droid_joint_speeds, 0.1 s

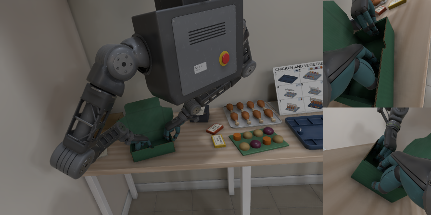R joints 21 47 -84 113 6 -21 23, 272 -19 40, 12 20 -97, 37 90 23, 5, tips 16 38 123, 23 59 124, 7 59 124, -10 42 52. L joints 1 44 -44 105 64 -49 -57, 316 138 17, 1 0 -100, -9 100 0, 27, tips 20 -26 124, 23 -68 125, 7 -67 125, -10 -40 66. Torso joints 626. Base. Camera -523 441 680, 79 -44 -42, -55 -82 -18

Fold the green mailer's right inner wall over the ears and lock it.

[0.35, 0.04, -0.20, 0.25, 0.28, -0.46, -0.01, 1.00, 0.010, 0.075, -0.049, -0.007, -0.041, -0.019, 0.000, -0.040, -0.025, 0.000, 0.000, 0.000, -0.03, 0.06, 0.19, 0.43, -0.39, -0.09, 0.83, 0.38, -0.002, 0.056, -0.005, 0.004, -0.053, -0.011, 0.004, -0.036, -0.002, 0.000, 0.000, 0.000, 0.003, 0.000, 0.000, 0.00]
